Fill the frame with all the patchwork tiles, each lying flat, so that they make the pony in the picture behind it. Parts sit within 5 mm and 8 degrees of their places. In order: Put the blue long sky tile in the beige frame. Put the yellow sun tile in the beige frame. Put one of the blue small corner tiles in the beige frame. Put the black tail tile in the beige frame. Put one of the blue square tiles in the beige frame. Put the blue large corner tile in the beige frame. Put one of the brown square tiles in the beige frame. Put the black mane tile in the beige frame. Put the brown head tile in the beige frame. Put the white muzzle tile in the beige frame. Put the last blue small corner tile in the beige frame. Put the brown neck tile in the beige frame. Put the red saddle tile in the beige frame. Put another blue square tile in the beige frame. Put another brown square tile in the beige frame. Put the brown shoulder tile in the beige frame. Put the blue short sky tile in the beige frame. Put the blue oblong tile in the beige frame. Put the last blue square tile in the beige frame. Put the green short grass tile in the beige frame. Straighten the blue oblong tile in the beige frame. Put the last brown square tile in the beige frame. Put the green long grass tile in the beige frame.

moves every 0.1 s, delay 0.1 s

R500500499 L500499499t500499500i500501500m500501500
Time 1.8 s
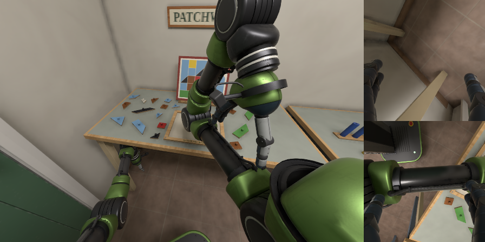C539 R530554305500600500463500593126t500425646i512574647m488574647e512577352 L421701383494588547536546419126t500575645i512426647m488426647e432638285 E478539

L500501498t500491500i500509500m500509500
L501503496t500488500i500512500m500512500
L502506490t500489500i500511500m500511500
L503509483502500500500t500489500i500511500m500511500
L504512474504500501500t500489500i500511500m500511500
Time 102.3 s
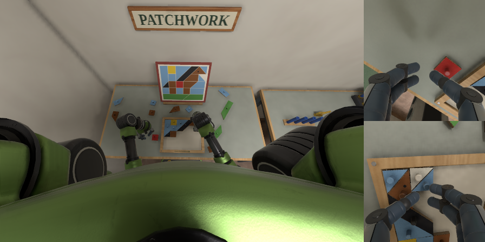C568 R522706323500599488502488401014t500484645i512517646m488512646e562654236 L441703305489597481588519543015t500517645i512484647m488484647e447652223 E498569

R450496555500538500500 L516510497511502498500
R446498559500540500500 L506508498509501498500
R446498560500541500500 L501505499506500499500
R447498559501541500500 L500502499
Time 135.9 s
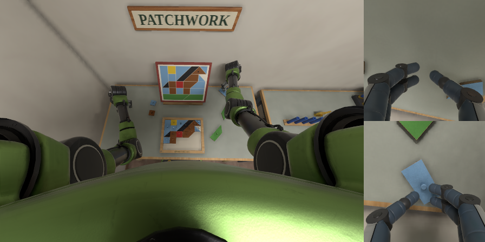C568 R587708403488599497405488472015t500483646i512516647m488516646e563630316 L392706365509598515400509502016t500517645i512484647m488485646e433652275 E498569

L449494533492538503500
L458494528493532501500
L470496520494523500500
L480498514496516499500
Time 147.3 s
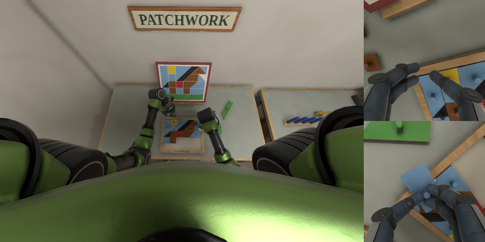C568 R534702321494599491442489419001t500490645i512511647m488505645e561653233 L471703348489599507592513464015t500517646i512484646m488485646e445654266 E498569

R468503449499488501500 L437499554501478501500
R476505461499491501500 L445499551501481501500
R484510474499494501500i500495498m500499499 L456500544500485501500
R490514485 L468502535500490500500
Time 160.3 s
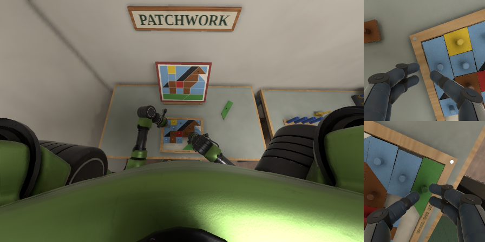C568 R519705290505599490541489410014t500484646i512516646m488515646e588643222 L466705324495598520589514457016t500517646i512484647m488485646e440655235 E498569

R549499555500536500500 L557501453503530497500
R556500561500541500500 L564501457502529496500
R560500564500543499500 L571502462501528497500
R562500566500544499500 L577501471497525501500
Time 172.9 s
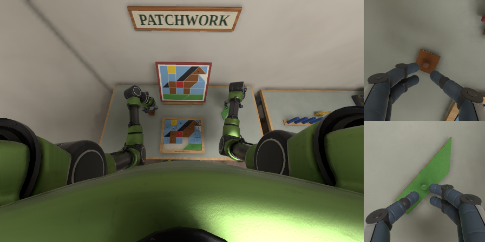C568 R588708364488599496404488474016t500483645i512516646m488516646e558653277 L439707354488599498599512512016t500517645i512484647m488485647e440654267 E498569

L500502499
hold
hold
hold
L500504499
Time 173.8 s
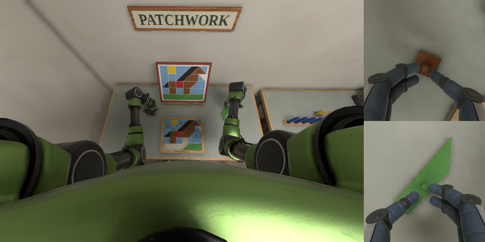C568 R588708364488599496404488474016t500483645i512516646m488516646e558653277 L439711353488599498598512513016t500517645i512484647m488485647e440654267 E498569

L500509499t500495500i500506500m500505500
L500505500t500495500i500506500m500505500
Lt500499500i500503500m500505500
Lt500501500i500501499m500505500
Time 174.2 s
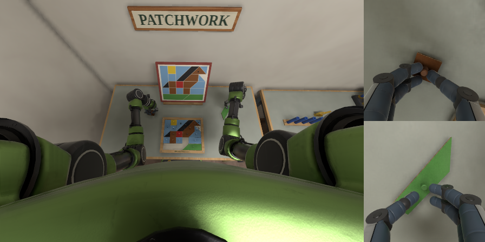C568 R588708364488599496404488474016t500483645i512516646m488516646e558653278 L439714354488599498598512513005t500512646i512489648m488491647e440654267 E498569

L499501499t500498499i500505498m500501499
L499501499t500495498i500507497m500502498
hold
Li500506498
hold
L499495499
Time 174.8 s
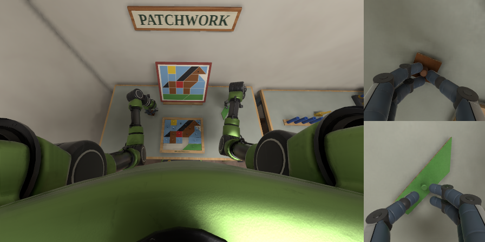C568 R588708364488599496404488474016t500483645i512516646m488516646e558652278 L439714354488599498598512513002t500511645i512489647m488495645e440654267 E498569

L499485499
L503474497
L508466492
L520469482500499500500
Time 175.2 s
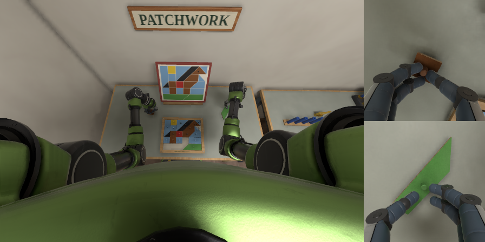C568 R588708364488599496404488474016t500483645i512516646m488516646e558652277 L440709353488599498598512513002t500511645i512489647m488495645e440654266 E498569

L534479470500498500500
L549490457500497500500
L560497448500496500500
L566499443500496500500
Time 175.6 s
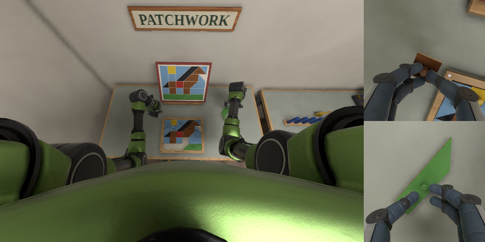C568 R588708364488599496404488474016t500483645i512516646m488516646e558652277 L452702343488599498598513515002t500511645i512489647m488495645e442655258 E498569

L568500441500496499500
L568500441500496499500
L568500441500496499500
L568500441500496499500
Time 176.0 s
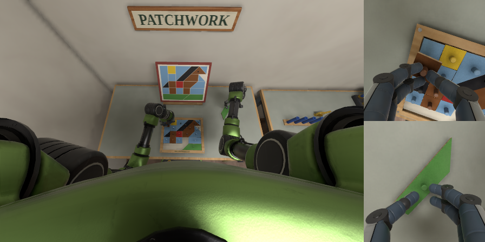C568 R588708365488599496404488474016t500483645i512516646m488516646e558652278 L474702324487599498597513520002t500511645i512489647m488495645e440656241 E498569

L567500442500496499500
L562501446499497498500
L553505454499497498500
L539510466
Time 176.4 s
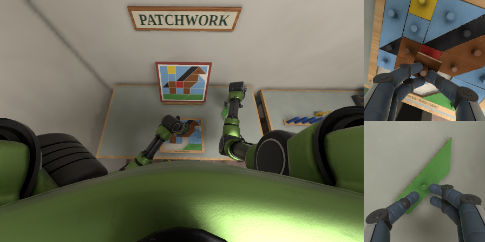C568 R588708365488599496404488474016t500483645i512516646m488516646e558652278 L496703305487599497596513523002t500511645i512489647m488495645e432655237 E498569

L524515479
L512516490500499499500
L504514496
L501510498
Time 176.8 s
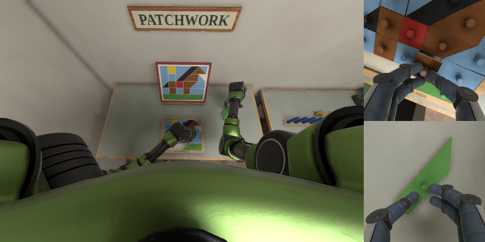C568 R588708365488599496404488474016t500483645i512516646m488516646e558652278 L505707298488599497596513525002t500511645i512489647m488495645e430654239 E498569

hold
L499502499
hold
Lt500497499i500507497
hold
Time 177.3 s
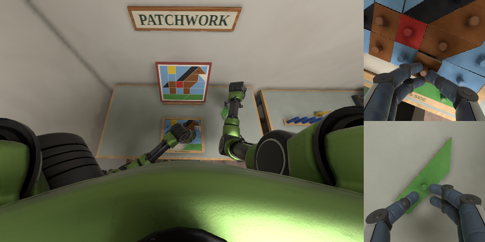C568 R588708365488599496404488474016t500483645i512516646m488516646e558652278 L505709298488599497596512525002t500511645i512489647m488495645e430654238 E498569

R499500499
R499505499 L500500499500499500500
R499510499 L500501499501497500500
R499514499
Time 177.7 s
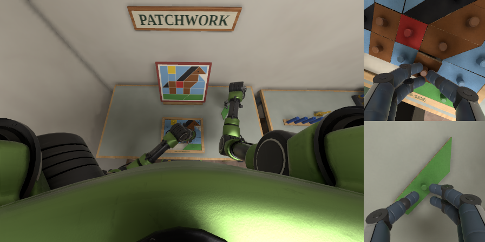C568 R588708365488599496404488474016t500483645i512516646m488516646e558652278 L505709298488599497596512525002t500511645i512489647m488495645e430654238 E498569

R499516499t500504500i500497500m500496500 L500502499
R499513500t500505500i500496500m500495500 L500504499
R499510499t500505500m500495500 L500506499
Rt500505500i500496500m500495500 L500506500
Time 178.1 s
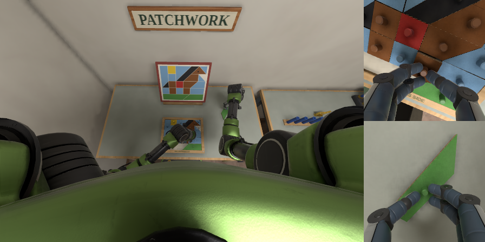C568 R588713365488599496404487474010t500486645i512514646m488513647e558652278 L505710298488599497595512528002t500511645i512489647m488495645e429654238 E498569

Rt500505500i500496500m500495500 L500505500
Rt500499500i500501500m500495500
Rt500501500i500499500m500499500
Rt500504498i500496498m500499499
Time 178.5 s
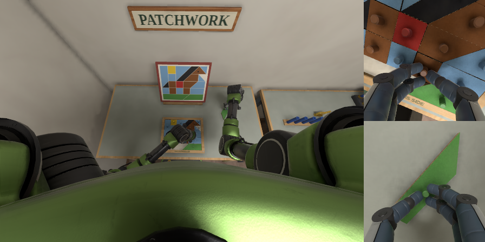C568 R588714365488599497404488474004t500489646i512513647m488507647e558652278 L505712299488599497595512528002t500511645i512489647m488495645e430654239 E498569

R499501499t500505498i500495498m500498498
Rt500505498i500495498
hold
R499495499 L499500499t500498500i500503499
R499485499i500495498 L499501499t500499500i500501500
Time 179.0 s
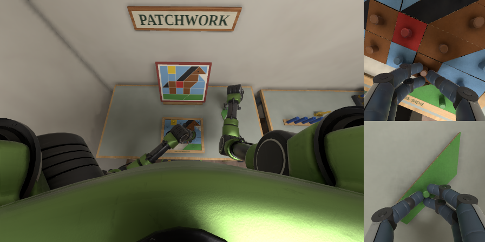C568 R588714365488599497404488474001t500491645i512513647m488505645e558652278 L505712299488599497595512528002t500511645i512489647m488495645e430654239 E498569

R498474498500499500500 L500502499t500501500i500498500m500498500
R495465496500498500500t500502500i500495499m500501501 Lt500503500i500497500m500497500
R488468491500494500500 Lt500505500i500496499m500495500
R478478484500488500500 L499499499
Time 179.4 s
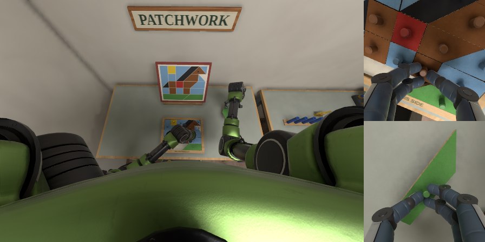C568 R587706364488599496404488473001t500491645i512513647m488506645e558653277 L505712299488599497595512528005t500511645i512486647m488493645e429654238 E498569

R465490475500480500500i500496498 L499495499t500506501i500498500
R452496466500472500500 L499488499
R440499457500466500500 L495480500500499501500t500502500m500497500
R432499451500461501500 L487473502m500496501
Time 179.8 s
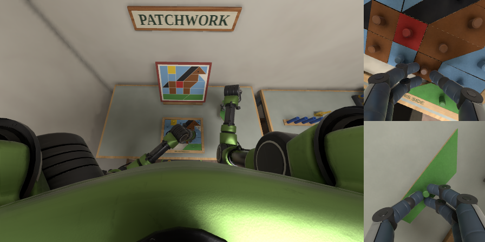C568 R575702356490599494414488451002t500490646i512513647m488506646e554655268 L505710298488599497595512528013t500517645i512484647m488490645e429654238 E498569

R428499448500459501500 L470472507500498500500t500507500i500492499m500488501
R426499447500458501500 L450474513500497500500t500513500i500488499m500484501
R425500446500457501500 L433478518500495500500i500489500
R425500445500457501500t500504498i500495498m500499499 L423479520500495501500
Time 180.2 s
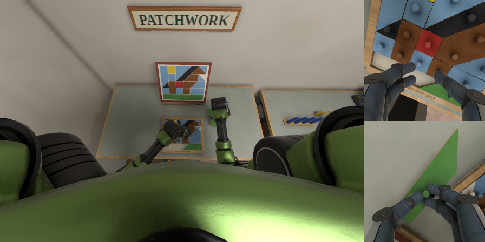C568 R551702339494599490446488417002t500490646i512513647m488506646e553656247 L494701302489599497594512530032t500526645i512476646m488477646e428654235 E498569

R426500445500457501500 L418480521500495501500m500496500
R426500445499457501500 L417479522500495501500
R426500445499457501500i500494498 L416480523500494501500
R426500446499457502500 L416479523500494501500
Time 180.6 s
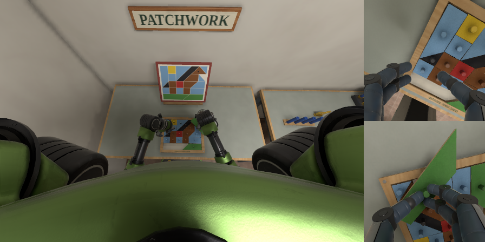C568 R526702321501599488493488401001t500491645i512513647m488505645e561653234 L467694309489599496592511536041t500530645i512472647m488471646e434652224 E498569

R427500445499458502500 L422481521500495501500
R427500446499458502500 L431483518500496501500
R431500448499460501500 L449488514500497501500
R437500453499464501500 L468493508
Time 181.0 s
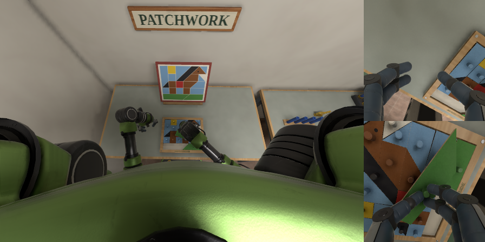C568 R502702303506599490541488409001t500491645i512513647m488505645e571652237 L442688316490599495590511542042t500530645i512472647m488471646e445653228 E498569

R449502461499471501500 L485496504
R462505470498478501500
R475510480499485501500 L499499500
R486514489499492501500
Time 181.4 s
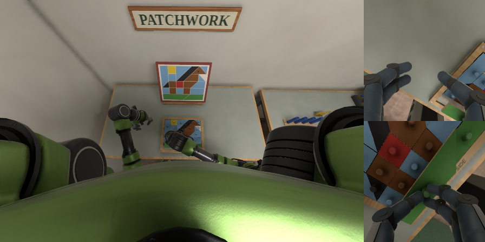C568 R486703290509599492568488428001t500491645i512513647m488505645e571654245 L436687318490599495590512543042t500530645i512472647m488471646e447654233 E498569

R493515495t500503499
R497514498t500502500i500495499m500501501
R499510499
hold
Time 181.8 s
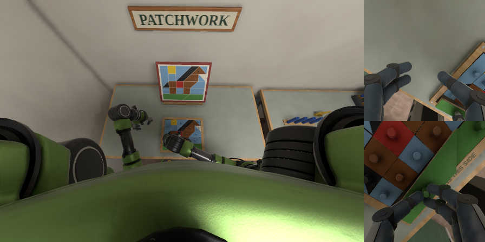C568 R483708288509599492572487431002t500490646i512513647m488505645e569654246 L436687318489599495590512543042t500530645i512472647m488471646e447654233 E498569

R500502500500500501500
hold
hold
hold
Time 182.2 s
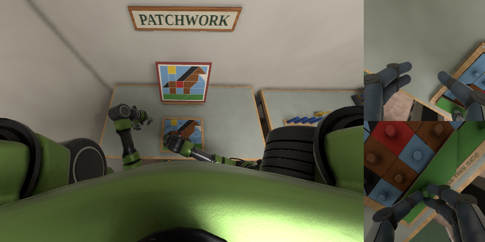C568 R483709289508599491572488431002t500490646i512512647m488506646e569654246 L436687318489599495590512543042t500530645i512472647m488471646e446654233 E498569

hold
R501499499
R501500500
L501500500
R501500500
hold
L501499499
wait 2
R500500499500501500500
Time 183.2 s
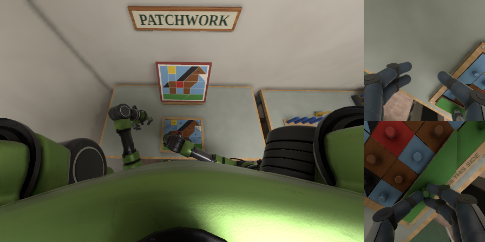C568 R483709289508599491572488431002t500490646i512512647m488506646e570654246 L436687318489599495590512543042t500530645i512472647m488471646e446654233 E498569

R501500499500503501500
R501500499500505502500
R501500500501505503500
R501500500501505502500
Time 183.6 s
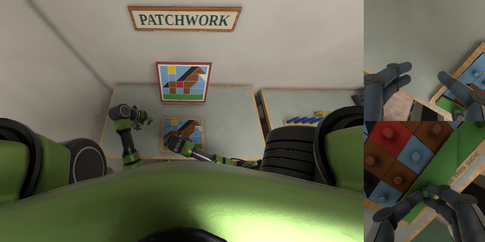C568 R483709289507599491569489429002t500490646i512512647m488506646e570654246 L436687318489599495590512543042t500530645i512472647m488471646e446654233 E498569

R501501499
R501504499
R501506499
R501507499
